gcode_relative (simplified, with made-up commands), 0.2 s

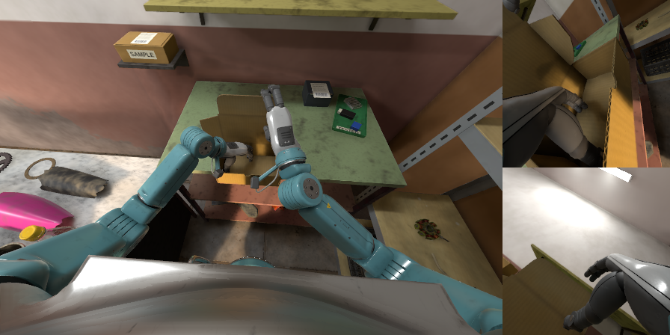R 498 -10 1053, 90 26 -34, 33 9 94, 80, tips 15 -1 125, 21 94 126, 4 95 125. L 486 74 815, 2 -1 -100, -67 74 -2, 93, tips 15 9 123, 21 -97 126, 4 -100 124. Base. Head 4 57. Camera 139 4 1339, 54 4 -84, 7 -100 0

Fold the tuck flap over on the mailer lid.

T1 G91 G1 X33.9 Y-0.7 Z-11.6 A0.0 B0.0 C-0.2 S80.2
T2 G91 G1 X0.0 Y0.0 Z0.0 A0.0 B0.0 C0.0 S77.8
